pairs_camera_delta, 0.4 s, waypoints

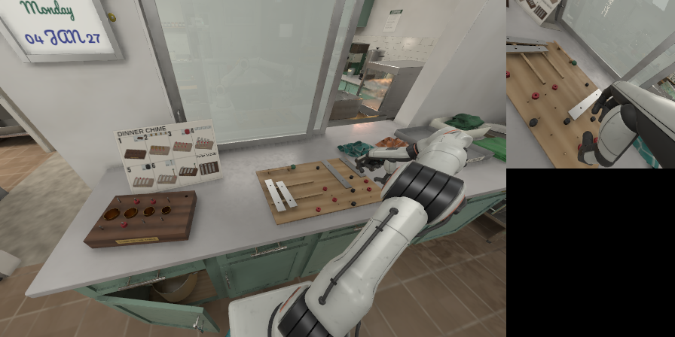R 546 40 803, -4 75 66, -57 -56 61, 28, tips 23 32 154, 23 101 156, 9 62 105, -14 57 94, -30 56 85. Base. Camera 1563, 0 -77 -64

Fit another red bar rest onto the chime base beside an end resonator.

position x=+45 y=+41 z=+42 rotation rx=+0.3 ry=+0.8 rz=-0.4 grip=+1 thumb thumb_x=+0 thumb_y=+0 thumb_z=+0 index index_x=+0 index_y=+0 index_z=+0 middle middle_x=+0 middle_y=+0 middle_z=+0 ring ring_x=+0 ring_y=+1 ring_z=-1 little little_x=+0 little_y=+0 little_z=+0
